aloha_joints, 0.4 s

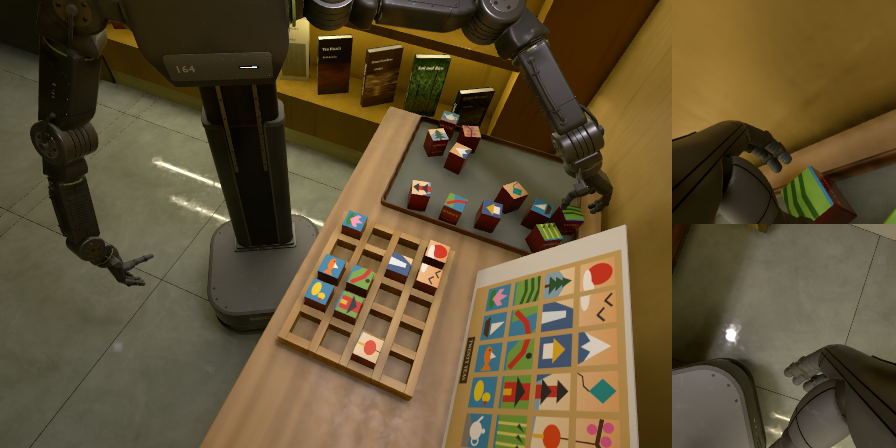R joints 5 33 -58 30 106 -33 12, 179 -331 549, -40 68 -61, 43 -45 -78, 81, tips 13 -10 103, 18 89 104, 3 90 105, -11 90 102, -24 88 86. L joints 56 88 -88 65 61 -45 81, 347 753 940, 0 0 -100, -16 -99 0, 51, tips 13 -7 105, 20 -71 105, 6 -71 105, -8 -34 56, -18 -33 50. Torso joints 814. Base. Camera 819 113 1608, -58 11 -81, 13 99 4
[0.974, 1.543, -1.537, 1.136, 1.064, -0.792, 1.409, 0.64, 0.013, -0.007, 0.105, 0.020, -0.071, 0.105, 0.006, -0.071, 0.105, -0.008, -0.034, 0.056, -0.018, -0.033, 0.050, 0.089, 0.568, -1.007, 0.515, 1.857, -0.575, 0.207, 1.00, 0.013, -0.010, 0.103, 0.018, 0.089, 0.104, 0.003, 0.090, 0.105, -0.011, 0.090, 0.102, -0.024, 0.088, 0.086, 0.814, 0.000, 0.000, 0.000]

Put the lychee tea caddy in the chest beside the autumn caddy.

[0.957, 1.510, -1.546, 1.109, 1.057, -0.779, 1.441, 0.64, 0.013, -0.007, 0.105, 0.020, -0.071, 0.105, 0.006, -0.071, 0.105, -0.008, -0.033, 0.056, -0.018, -0.033, 0.049, 0.090, 0.568, -1.007, 0.515, 1.857, -0.576, 0.208, 1.00, 0.013, -0.010, 0.103, 0.018, 0.089, 0.104, 0.003, 0.090, 0.105, -0.011, 0.090, 0.102, -0.024, 0.088, 0.086, 0.814, 0.000, 0.000, 0.000]
